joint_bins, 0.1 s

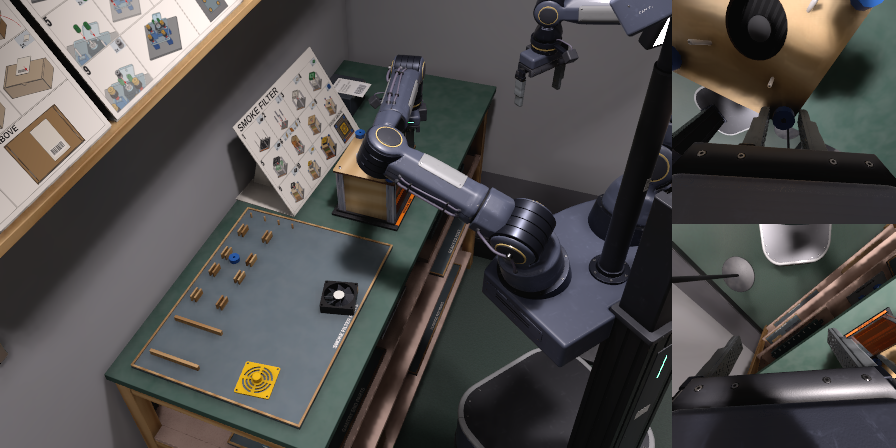R joints -23 10 10 99 -19 83 37, 362 -105 328, 0 0 -100, 0 100 0, 110. L joints 24 60 68 78 -69 92 -74, 546 147 171, -1 0 -100, 87 -50 -1, 36. Torso joints 579. Base. Camera -674 1019 1345, 64 -33 -70, -52 -85 -7

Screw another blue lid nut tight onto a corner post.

128 128 128 128 128 128 128 255 126 126 123 127 131 125 166 83 128 128 128 128
